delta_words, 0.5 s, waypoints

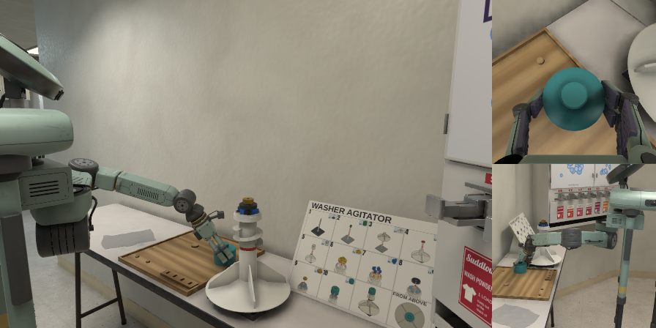R -79 512 1154, 56 82 10, 18 0 -98, 83. Base. Camera 1305, 0 16 99, 100 0 0

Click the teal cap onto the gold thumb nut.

R right 37 up 179 near 65 close 13
